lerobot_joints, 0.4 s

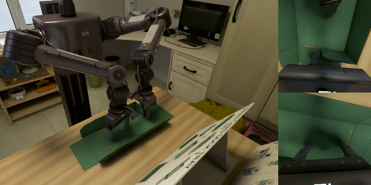R joints 106 11 -119 87 -65 17 152, 498 -34 814, 0 0 -100, 24 -97 0, 94. L joints 111 29 -122 103 -63 7 70, 491 129 821, 10 0 -99, -99 3 -10, 30. Torso joints 630. Base. Camera 962 -339 1395, -62 55 -56, 65 76 3
{"right_j1.pos": 106.2, "right_j2.pos": 10.9, "right_j3.pos": -119.0, "right_j4.pos": 87.1, "right_j5.pos": -65.0, "right_j6.pos": 17.1, "right_j7.pos": 152.2, "right_grip.pos": 86, "left_j1.pos": 110.5, "left_j2.pos": 29.3, "left_j3.pos": -122.1, "left_j4.pos": 103.1, "left_j5.pos": -62.9, "left_j6.pos": 7.1, "left_j7.pos": 70.2, "left_grip.pos": 27, "t1.pos": 630.2, "forward.pos": 0.0, "left.pos": 0.0, "turn_left.pos": 0.0}

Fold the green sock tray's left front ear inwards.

{"right_j1.pos": 105.4, "right_j2.pos": 9.9, "right_j3.pos": -119.9, "right_j4.pos": 86.5, "right_j5.pos": -64.9, "right_j6.pos": 16.5, "right_j7.pos": 152.0, "right_grip.pos": 86, "left_j1.pos": 111.2, "left_j2.pos": 24.3, "left_j3.pos": -120.0, "left_j4.pos": 93.7, "left_j5.pos": -67.5, "left_j6.pos": 17.5, "left_j7.pos": 66.3, "left_grip.pos": 63, "t1.pos": 629.4, "forward.pos": 0.1, "left.pos": 0.0, "turn_left.pos": 0.0}
